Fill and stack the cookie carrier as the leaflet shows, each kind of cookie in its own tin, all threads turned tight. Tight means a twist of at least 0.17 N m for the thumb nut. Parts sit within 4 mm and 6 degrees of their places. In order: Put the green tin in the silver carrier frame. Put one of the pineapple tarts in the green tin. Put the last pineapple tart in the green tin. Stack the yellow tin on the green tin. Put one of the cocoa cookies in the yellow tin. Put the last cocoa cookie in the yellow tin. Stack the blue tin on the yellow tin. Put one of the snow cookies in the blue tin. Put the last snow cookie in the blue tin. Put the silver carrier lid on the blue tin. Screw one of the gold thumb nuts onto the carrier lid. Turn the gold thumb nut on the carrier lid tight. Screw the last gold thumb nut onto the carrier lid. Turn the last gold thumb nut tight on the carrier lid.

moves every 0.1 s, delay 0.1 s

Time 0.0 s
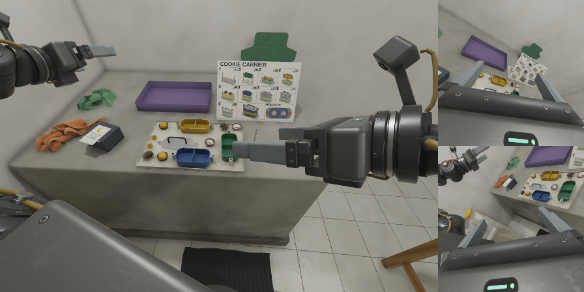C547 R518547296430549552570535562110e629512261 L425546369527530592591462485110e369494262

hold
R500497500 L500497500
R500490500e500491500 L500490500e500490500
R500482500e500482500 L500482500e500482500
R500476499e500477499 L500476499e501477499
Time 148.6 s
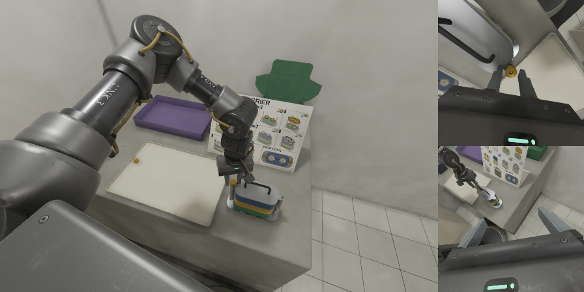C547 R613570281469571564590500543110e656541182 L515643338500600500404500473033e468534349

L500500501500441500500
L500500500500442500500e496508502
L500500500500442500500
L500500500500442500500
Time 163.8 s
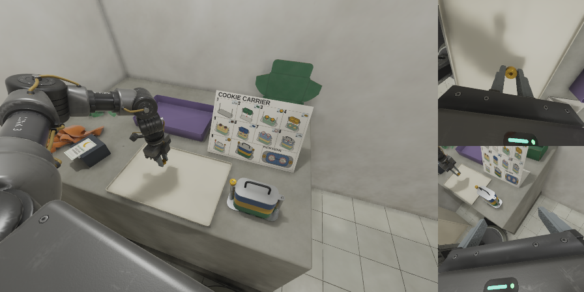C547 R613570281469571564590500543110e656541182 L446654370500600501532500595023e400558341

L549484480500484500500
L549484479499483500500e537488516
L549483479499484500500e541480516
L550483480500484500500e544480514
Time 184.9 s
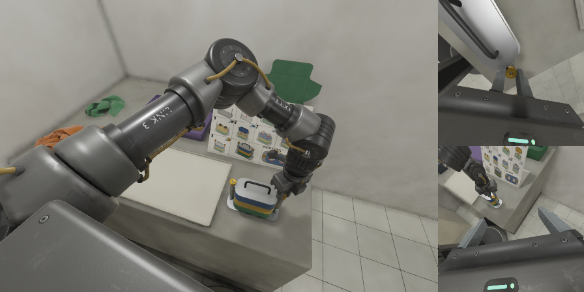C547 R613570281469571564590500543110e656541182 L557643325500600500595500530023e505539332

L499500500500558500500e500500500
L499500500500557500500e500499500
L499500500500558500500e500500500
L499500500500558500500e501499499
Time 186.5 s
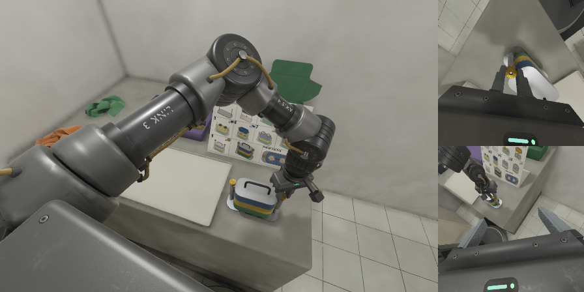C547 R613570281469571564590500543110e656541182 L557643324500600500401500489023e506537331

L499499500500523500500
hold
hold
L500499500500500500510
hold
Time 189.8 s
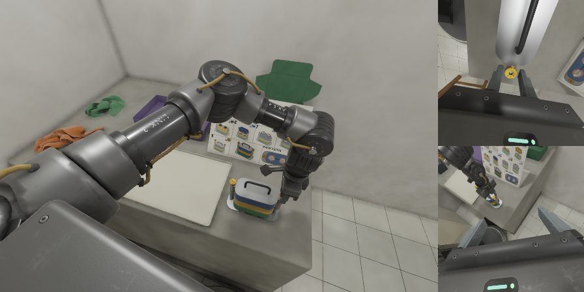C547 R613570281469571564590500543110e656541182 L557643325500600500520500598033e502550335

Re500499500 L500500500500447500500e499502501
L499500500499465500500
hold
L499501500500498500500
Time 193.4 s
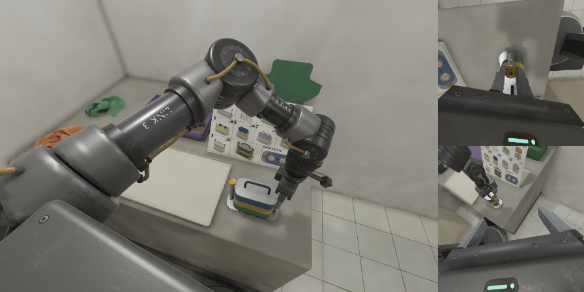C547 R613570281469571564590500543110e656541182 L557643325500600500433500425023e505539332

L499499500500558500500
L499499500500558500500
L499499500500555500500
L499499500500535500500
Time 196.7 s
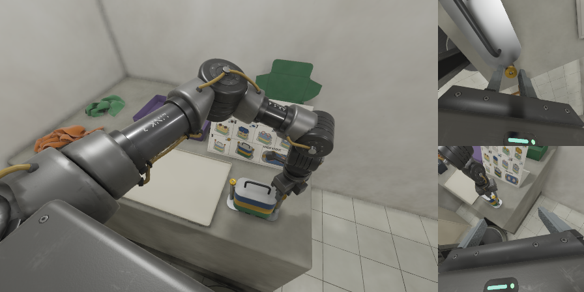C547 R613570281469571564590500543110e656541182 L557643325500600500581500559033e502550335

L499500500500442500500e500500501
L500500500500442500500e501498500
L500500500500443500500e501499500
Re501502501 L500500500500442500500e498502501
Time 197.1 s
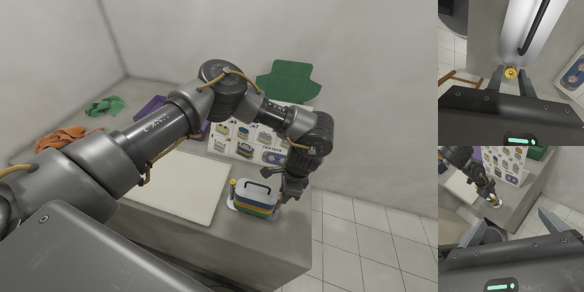C547 R613570281469571564590500543110e656540182 L557643325500600500511500599033e502549335

Re501503501 L500500500500455500500e500499500
L500500500500477500500
L500499500
hold
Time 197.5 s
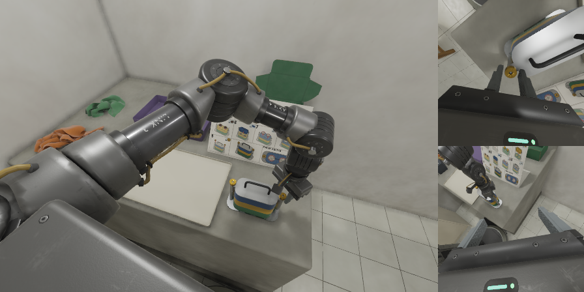C547 R613570281469571564590500543110e656541182 L557643325500600500451500587033e502549335

L499500500500501500493
hold
L500500500500500500500
hold
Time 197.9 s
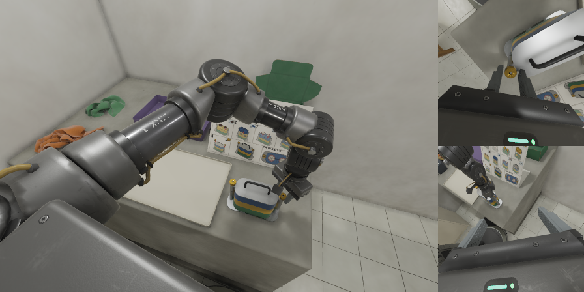C547 R613570281469571564590500543110e656541182 L557643325500600500451500587032e502549335

L500500500500500500493
hold
L499500500500500500493
hold
L499500500500512500500
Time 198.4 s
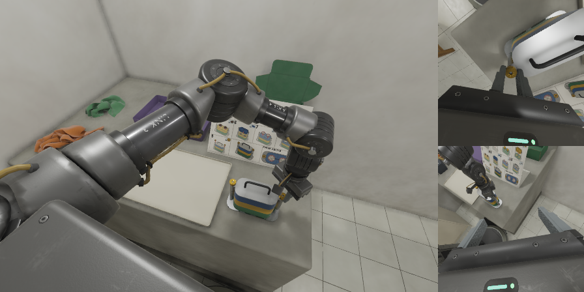C547 R613570281469571564590500543110e656541182 L557643325500600500451500587023e502549335

L500500500500533500500
L500500500500550500500e503485498
L500500500500555500500
L500500500500556500500
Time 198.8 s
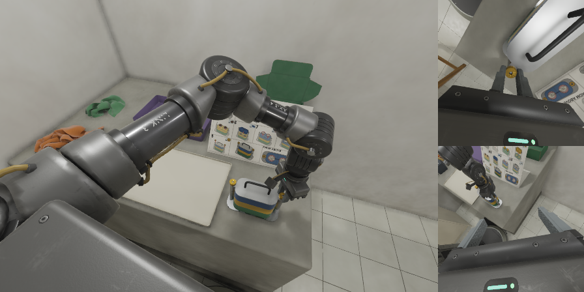C547 R613570281469571564590500543110e656541182 L557643325500600500489500599022e503546334

L500500500500556500500e506485494
L499500500500556500500
L499499500500556500500e502491497
L499499500500555500500e500496499
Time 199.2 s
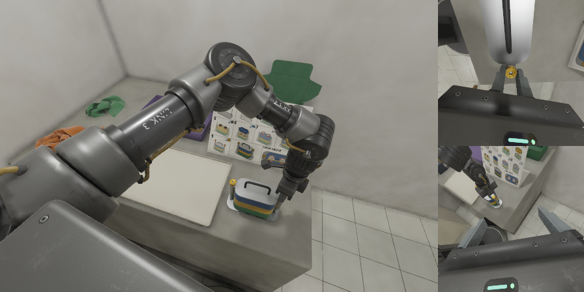C547 R613571281469571564590500543110e656541182 L557644325500600500565500576022e505540332

L499499500500555500500e501499499
L499499500500555500500e500499500
L499499500500556500500e499501501
L499499500500556500500e500500500
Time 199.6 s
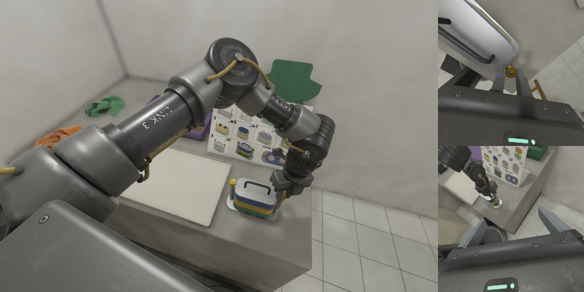C547 R613570281469571564590500543110e656541182 L557643325500600500600500507022e505539332

L499499500500556500500e500500500
L499499500500556500500
L499499500500555500500e500499500
L499499500500543500500
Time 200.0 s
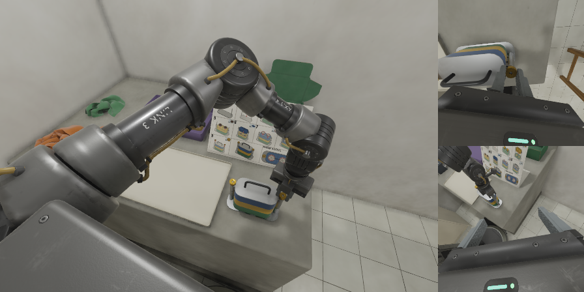C547 R613570281469571564590500543110e656541182 L557643325500600500573500432022e506538331

L499499500500523500500
hold
L499499500500502500500
hold
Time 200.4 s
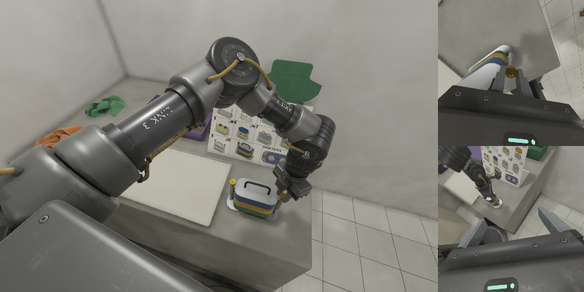C547 R613570281469571564590500543110e656541182 L557643324500600500542500409022e506539331

hold
L499499500500524500500e498503502
L499499500500543500500e499502501
L499499500500534500500
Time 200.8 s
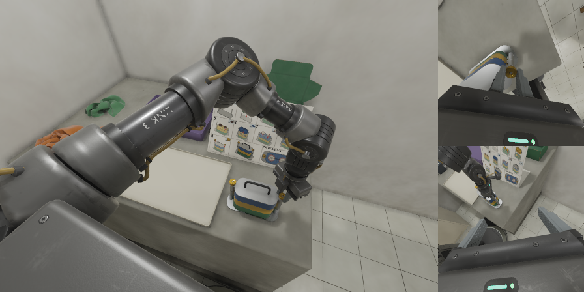C547 R613570281469571564590500543110e656541182 L557643324500600500531500405022e505539331

L500499501500514500500
hold
hold
hold
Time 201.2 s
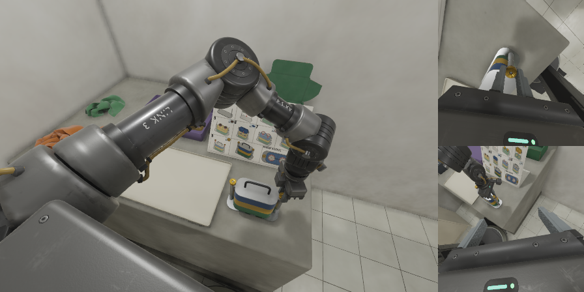C547 R613570281469571564590500543110e656541183 L557643325500600500502500400023e506539331

L500499500500524500500e498501502
L500499500500543500500
L500499501500535500500
hold
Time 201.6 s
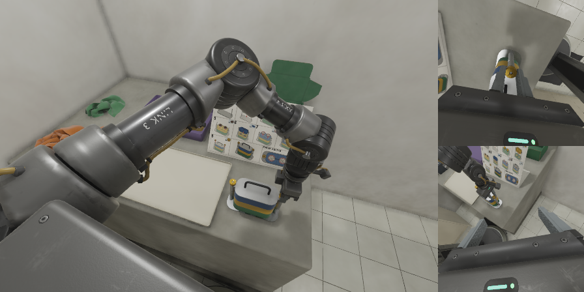C547 R613570281469571564590500543110e656541182 L557643324500600500466500406023e506539331

L499499501500504500504
hold
hold
hold
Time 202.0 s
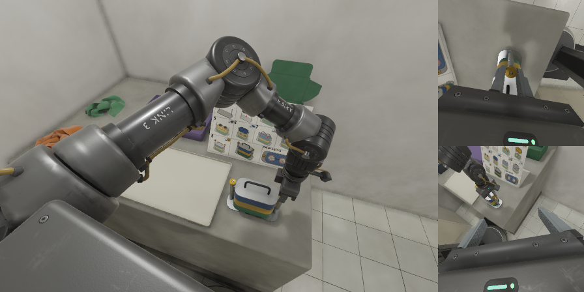C547 R613570281469571564590500543110e656541182 L557643324500600500461499408023e506538331

hold
L500499500501523499500e498503502
L500499500500543499500e496506504
L499499501500535500504
L499500501500514500500
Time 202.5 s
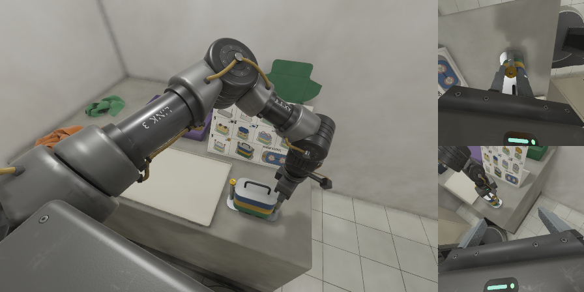C547 R613570281469571564590500543110e656541182 L557643324500600500431500428025e505539332

hold
L500500500
hold
hold
hold
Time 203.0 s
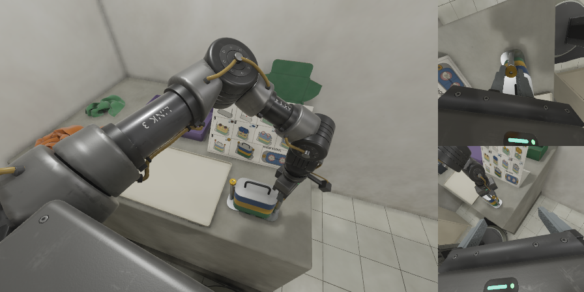C547 R613570281469571564590500543110e656541182 L557643324500600500427500432024e505539332

hold
L500500500500500500510
hold
hold
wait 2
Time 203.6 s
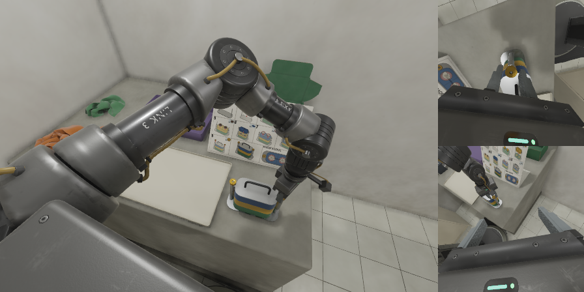C547 R613570281469571564590500543110e656541182 L557643325500600500427500432034e505539332

hold
L500490500
L500480500
L500471500
L499466500
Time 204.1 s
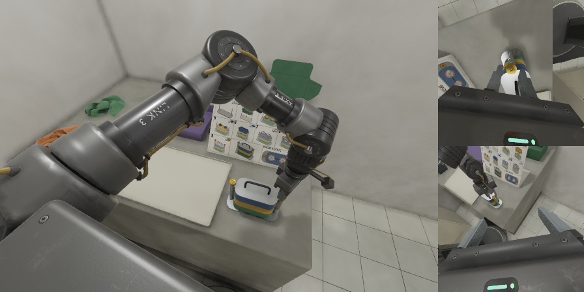C547 R613570281469571564590500543110e656541182 L557638325500600500427500432034e504536332

L499463500
L499464500
L500469500
L500476500
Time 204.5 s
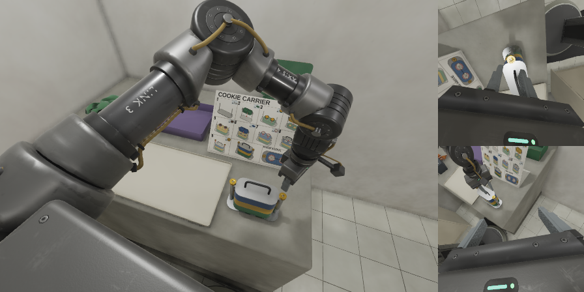C547 R613570281469571564590500543110e656541182 L557623324500600500427500432034e502526331

L500486500
hold
hold
hold
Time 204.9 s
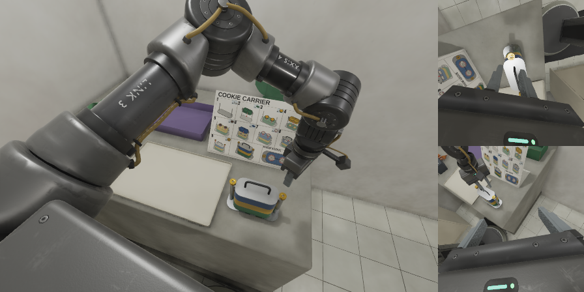C547 R613570281469571564590500543110e656541183 L557618325500600500427500432034e501521331

hold
hold
hold
hold
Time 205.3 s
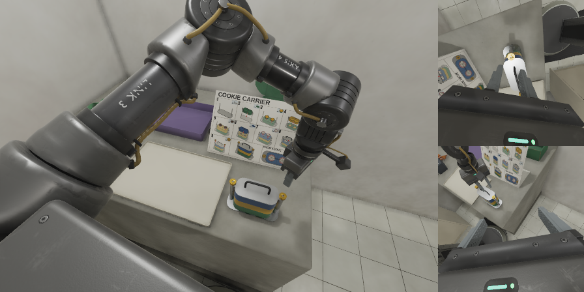C547 R613570281469571564590500543110e656541182 L557618325500600500427500432034e501521330

hold
hold
hold
hold
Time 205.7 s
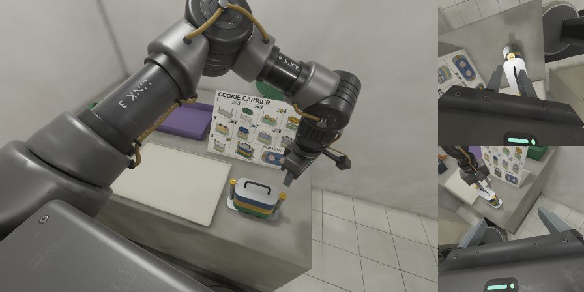C547 R613570281469571564590500543110e656541182 L557618325500600500427500432034e501521330

done
